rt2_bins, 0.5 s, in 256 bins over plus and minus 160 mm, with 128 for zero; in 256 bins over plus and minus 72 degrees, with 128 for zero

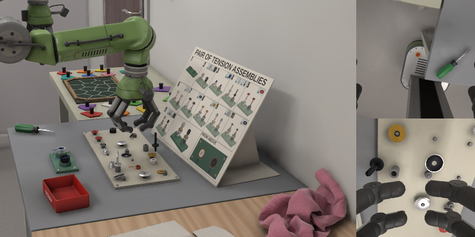R 570 -146 67, -4 5 -100, -98 -21 3, 19, tips 18 -17 131, 18 18 130, -18 17 131, -18 -18 131. L 369 198 201, 0 0 -100, 20 -98 0, 126, tips 18 74 147, 18 -74 147, -18 -74 147, -18 74 147. Base. Camera 261 -1535 587, 28 90 -32, 96 -29 2

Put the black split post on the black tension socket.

0 158 126 128 130 126 170 216 128 128 128 128 128 128 128 128 128 128 128 128 128 128 128 128 128 128 0 128 128 128 128 128 128 128 128 128 128 128 128 128 128 128
